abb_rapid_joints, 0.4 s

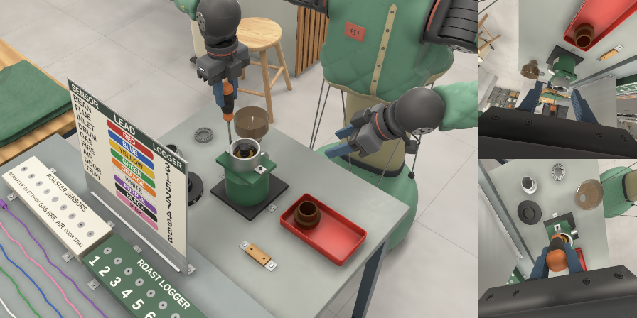R joints 123 42 -104 111 115 -89 -8, 675 -134 302, 0 0 -100, -96 27 0, 28. L joints 131 57 -125 126 -46 39 142, 624 123 240, 7 -71 -70, 99 10 0, 56. Torso joints 512. Camera 1343 394 989, -55 -42 -72, -56 83 -5
T_ROB_R: MoveAbsJ [122.6,42.1,-103.8,111.5,114.8,-89.4,-8.2], vmax, fine, tool0;
T_ROB_R: g_MoveTo 28.4;
T_ROB_L: MoveAbsJ [131.0,57.1,-124.6,125.8,-45.8,39.3,141.5], vmax, fine, tool0;
T_ROB_L: g_MoveTo 55.7;
Set_torso [512.4];

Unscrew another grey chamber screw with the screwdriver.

T_ROB_R: MoveAbsJ [128.0,40.9,-110.7,111.4,117.7,-85.3,43.4], vmax, fine, tool0;
T_ROB_R: g_MoveTo 0.1;
T_ROB_L: MoveAbsJ [130.9,57.1,-124.7,125.8,-45.9,39.2,141.5], vmax, fine, tool0;
Set_torso [513.5];
